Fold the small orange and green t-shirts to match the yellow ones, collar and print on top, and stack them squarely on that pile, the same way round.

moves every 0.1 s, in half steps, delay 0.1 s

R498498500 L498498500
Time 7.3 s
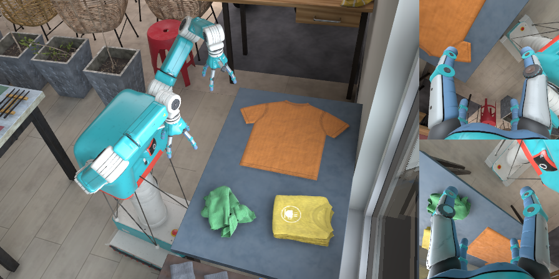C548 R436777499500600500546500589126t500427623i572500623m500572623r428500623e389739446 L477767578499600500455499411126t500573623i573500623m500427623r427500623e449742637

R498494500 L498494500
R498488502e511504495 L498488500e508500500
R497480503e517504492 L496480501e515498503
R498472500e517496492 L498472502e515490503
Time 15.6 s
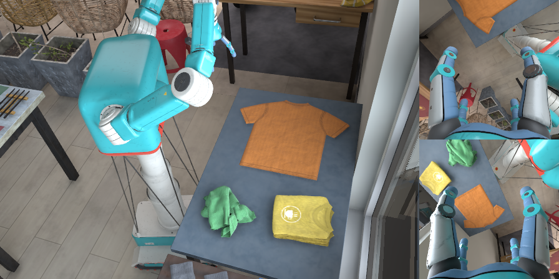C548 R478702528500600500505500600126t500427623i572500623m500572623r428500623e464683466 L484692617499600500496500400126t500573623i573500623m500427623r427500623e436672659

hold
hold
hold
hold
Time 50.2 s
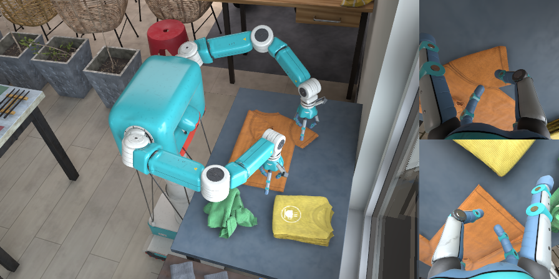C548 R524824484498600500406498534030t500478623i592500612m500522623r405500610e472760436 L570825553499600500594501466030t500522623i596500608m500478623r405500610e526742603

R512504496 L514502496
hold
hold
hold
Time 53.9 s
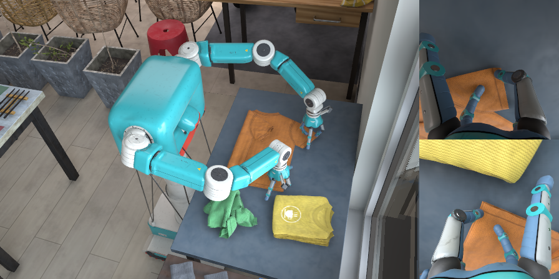C548 R530839484501600501423500563029t500478623i592500612m500521623r405500610e473769442 L575838552501600500595499467029t500521623i596500608m500479623r405500610e526755596

R498504500t500505500m500497501r499500499 Lt500495500m500504500r499500499
R494504503 L494506503
R492504503t500505500m500496501 L490506504t500495500m500505500
R492504503t500505500m500496500r498500498 L490504504t500495500m500504500
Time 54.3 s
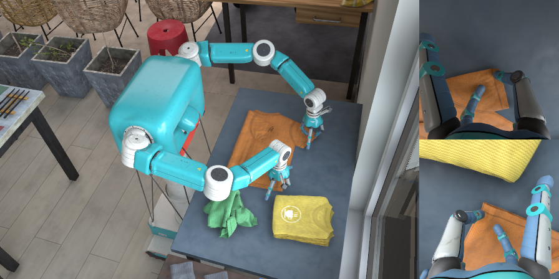C548 R530839484501600501422500563024t500482623i592500612m500519623r406500610e473769442 L575838552501600500594499467023t500518623i596500608m500481623r405500610e526754596

R494504503t500505500m500496500 L490504504t500496500m500504500
R494504503t500505500m500496501 L491504506t500496500m500504500
R492504503t500504500 L491504506t500496501
R490504504t500504500m500497501 L491504506t500496501m500503501
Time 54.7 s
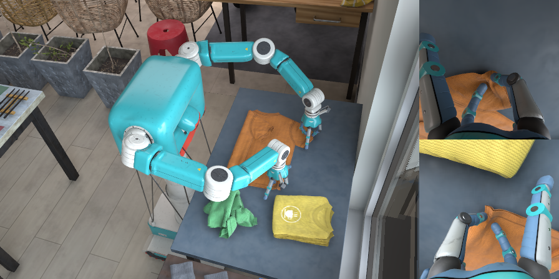C548 R529839485501600501423500563012t500488623i592500612m500514622r406500610e473769442 L574838553501600500594499467013t500512623i596500608m500486622r406500610e526753598

R492504503t500504500m500496501 L491506506t500496500m500503501
R492504503t500504500m500497501 L489506506t500495500m500504501
R492506503t500504500m500497501 Lt500495500m500504500
Rt500505500m500496501 Lt500496500m500504500
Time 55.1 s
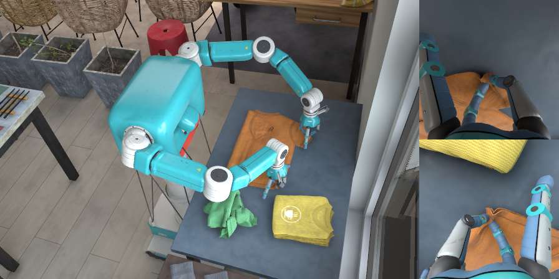C548 R528839486501600501423500563003t500492623i592500612m500508623r406500610e473769441 L572838553501600500594499467003t500507623i596500608m500491623r406500610e526752599

R496506501t500501500m500496501 Lt500501500m500505500
R496506501t500507496m500491495r498500498
Rt500521486i502500498m500474480r501500500 Lt500497499m500503499
Rt500531475i499500501m500464463r503500502 L498506502500500502500t500485491i497500502m500518487r499500499
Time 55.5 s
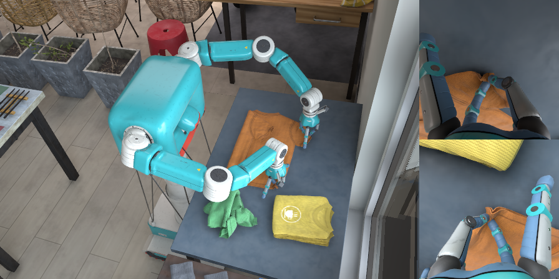C548 R527838486501600501423501563000t500492625i592500612m500505624r406500610e473769441 L572838553501600500594499467000t500507624i596500608m500493624r406500610e526752599

Rt500533471i497500502m500461457r505500504 Lt500474481i495500504m500532471r502500501
Rt500533472i496500503r504500503 Lt500468472i495500504m500539457r505500504
Ri496500503r503500502 L496506503i495500504m500539458r505500504
Ri494500504 Li495500504r504500503
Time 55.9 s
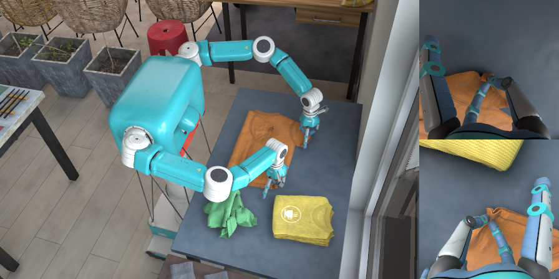C548 R527838486501600500423501563000t500493624i589500615m500506623r413500616e473769441 L572838553500600500595499467000t500505623i593500611m500493623r410500613e526752599

R498502500i496500503 L496500503i495500504r503500502
R498500500498500500500r499500499 L494492503i494500504
R496494501496500499500i499500501 L493480505500500498500i494500504
R494486501495500497500i500500499 L491466506i494500503
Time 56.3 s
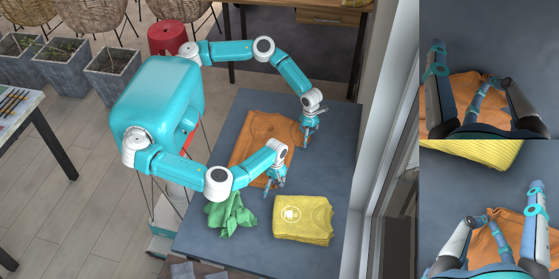C548 R527838486501600500423501563000t500493624i585500618m500506623r417500619e473769441 L572838553500600500594500467000t500504623i587500616m500493623r416500618e526752600

R492480501495500495500r497500498 L485454505500500498500i494500503r499500499
R492476503495500493500i500500499 L481448507500500498500i494500503
R490476504492500491500i495500503 L473444510499502496500i495500503
R488476504490500489500i494500503 L466442514499502496500i496500502
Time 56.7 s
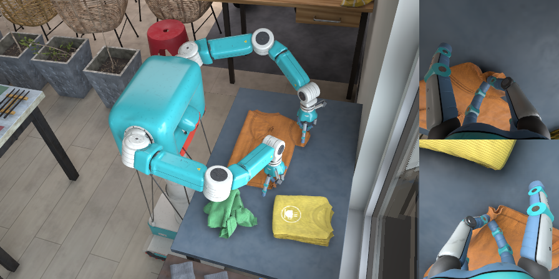C548 R526835487505600496423506563000t500493624i583500618m500506623r419500620e473766440 L569829554502600499594498467000t500504623i580500620m500493623r419500620e526744604

R486476504488500488500i494500503 L458444515497500496500
R485478506488500488500 L452450518497500496500i498500501
R481480509490500485500i497500501 L447458521499500496500
R479482507490500485500 L443464521499500496500
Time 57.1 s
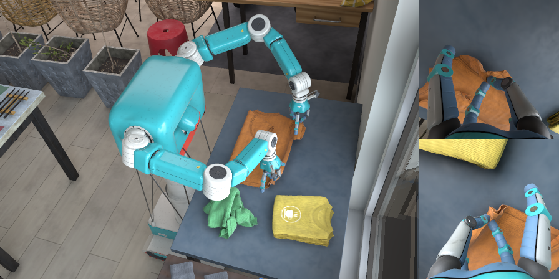C548 R524831487513598488424517562000t500493624i577500621m500506623r418500620e473763439 L561818557505600498594494467000t500504623i576500622m500493623r420500620e523733613

R477484508488500486500 L438472520497500496500
R475486510488500486500 L435476523497500494500e478464538
R475488510488500486500 L433484525499500494500e477466534
R475492508488500486500 L433492525499500496500e481476531
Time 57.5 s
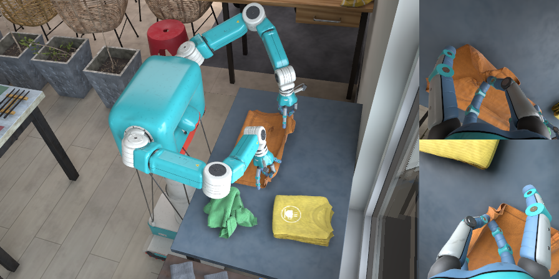C548 R520828489524595480426531560000t500493624i575500622m500505623r418500619e473760439 L548812562509600497594490467000t500504623i575500622m500493623r420500620e518725622

R475498508488500486500 L435502525499500496500
R477502510490500485500 L435508525497500496500
R477504510490500487500 L435516523497500496500
R477504508490500487500 L436520520t500473476
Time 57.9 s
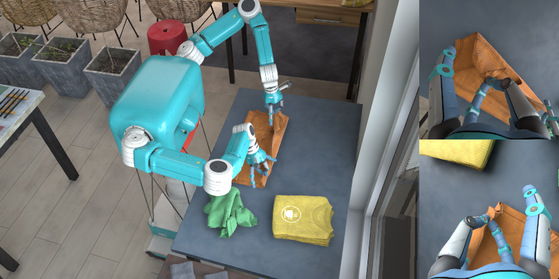C548 R515827491534590472430544557000t500493624i575500622m500505623r418500619e474759441 L535813567513599495593486467000t500502621i575500622m500494623r420500620e515721629

R481506507490500487500 L443528521500500498500
R483508507490500489500m500461458 L445536521499500496500e505514503
R483510507490500489500 L450542518499500496500e510520496
R485510505492500489500 L458542515499500496500e514528496
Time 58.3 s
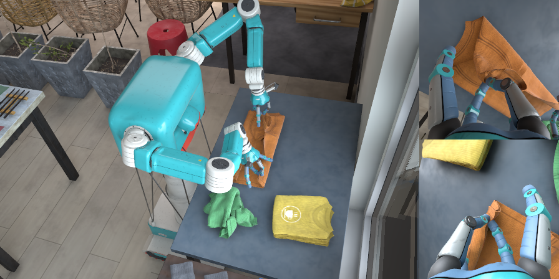C548 R511829492541584466434554553000t500493624i575500622m500505623r418500619e475760444 L522819571516599494593483467000t500502621i575500622m500493623r420500620e514723632

R486510504492500491500 L465540512e515532495
R488508504493500493500 L471536511498500498500e513532494
R492508503495500493500 L479530507
R494506503497500494500 L486522504500500498500
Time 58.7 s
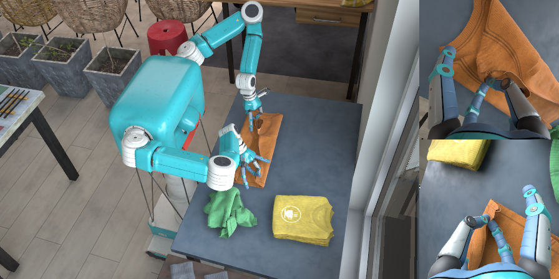C548 R509831493547579461438561549000t500493624i575500622m500505623r418500619e476762447 L515828574518598494593481467000t500502621i575500622m500493623r420500620e517729631

R496504501497500496500 L492512503500500498500
L496504501
R498498500
hold
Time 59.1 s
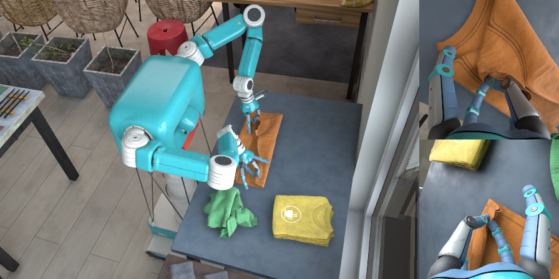C548 R508833493549577459440564548000t500493624i575500622m500505623r417500619e477763449 L513832574519598493592480467000t500502621i575500622m500493623r420500620e518732630

hold
hold
hold
hold
